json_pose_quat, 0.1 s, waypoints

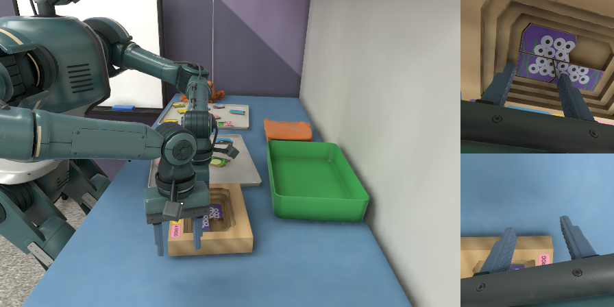R 439 -318 72, 0 0 -100, -90 -44 0, 59. L 430 -119 35, 0 0 -100, 25 -97 0, 57. Base. Camera 601 -810 498, -13 90 -42, 99 15 3
{"right": {"position": [0.439, -0.318, 0.072], "rotation": [0.001, 0.850, -0.527, 0.002], "gripper": 0.059}, "left": {"position": [0.430, -0.119, 0.035], "rotation": [0.000, -0.992, -0.128, -0.003], "gripper": 0.057}, "base": [0.000, 0.000, 0.000]}

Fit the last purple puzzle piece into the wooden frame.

{"right": {"position": [0.436, -0.302, 0.081], "rotation": [0.001, 0.852, -0.524, 0.002]}, "left": {"position": [0.431, -0.106, 0.055], "rotation": [-0.007, -0.992, -0.127, 0.001]}}
